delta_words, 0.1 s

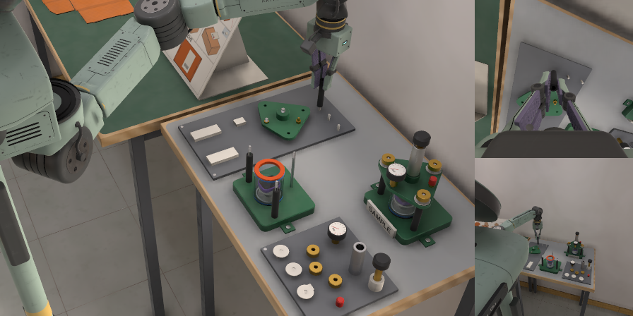R 202 918 1212, 0 100 0, 73 0 -68, 11. Base. Camera 1005, 1 69 72, 100 -1 0

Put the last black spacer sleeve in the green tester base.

R left 3 up 37 near 10 cw 1 close 3
